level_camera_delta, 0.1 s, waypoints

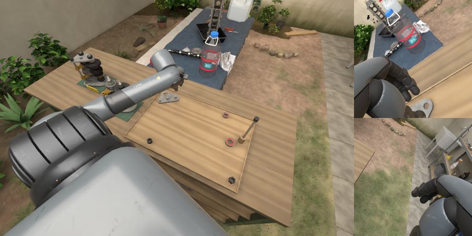R 576 389 -14, 0 100 0, 68 0 73, 96, tips 17 -13 122, 29 106 123, 6 107 125, -18 107 121. L 4 524 579, -1 100 0, -38 0 -93, 26, tips 17 -26 123, 25 -69 125, 6 -68 124, -13 -40 67. Base. Head 43 54. Camera 720, 0 81 59, 100 0 0

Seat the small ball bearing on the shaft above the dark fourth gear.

R500500500500500500500t500500500 L577515487499496497502t500501500i500499500m500499500r500500499 B500500500 E498500
